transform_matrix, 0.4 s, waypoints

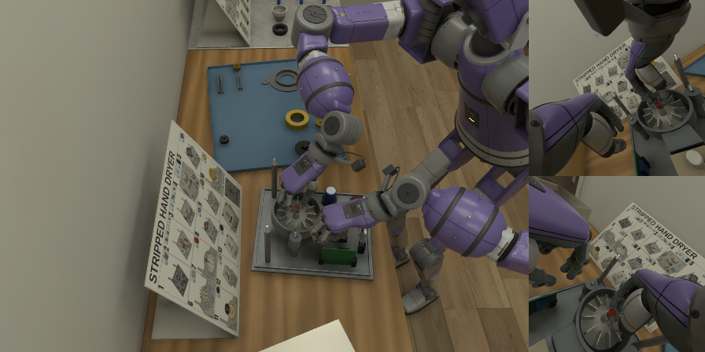R 555 6 118, 0 0 -100, 100 -3 0, 16, tips 15 31 124, 23 62 125, 7 62 125, -10 41 65. L 548 121 133, 24 -9 -97, -91 33 -26, 12, tips 15 -33 124, 23 -60 125, 6 -60 126, -10 -40 66. Base. Camera 905 560 1027, -27 -57 -78, -90 44 -1
right matrix: 0.028 1.000 -0.001 0.555 1.000 -0.028 0.001 0.006 0.001 -0.001 -1.000 0.118; gripper: 0.016; thumb: 0.015 0.031 0.124; index: 0.023 0.062 0.125; middle: 0.007 0.062 0.125; ring: -0.010 0.041 0.065
left matrix: -0.339 -0.909 0.242 0.548 -0.941 0.326 -0.092 0.121 0.005 -0.259 -0.966 0.133; gripper: 0.012; thumb: 0.015 -0.033 0.124; index: 0.023 -0.060 0.125; middle: 0.006 -0.060 0.126; ring: -0.010 -0.040 0.066
base: 0.000 0.000 0.000

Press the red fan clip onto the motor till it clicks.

right gripper: 0.004; thumb: 0.015 0.037 0.124; index: 0.023 0.055 0.125; middle: 0.007 0.056 0.125; ring: -0.010 0.041 0.066
left index: 0.023 -0.061 0.126; middle: 0.006 -0.059 0.125
